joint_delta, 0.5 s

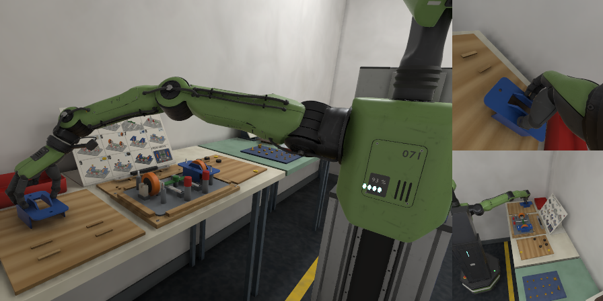R joints -55 110 39 45 102, 440 -730 65, 1 -17 -99, 100 4 0, 50, tips 15 15 124, 23 79 125, 6 80 125, -10 40 66. Torso joints 603. Base. Camera 628 7 383, -78 -57 -26, -60 80 6

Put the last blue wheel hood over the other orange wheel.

R499500500500500484t500508500i500492500m500491500r500500500 B500500500
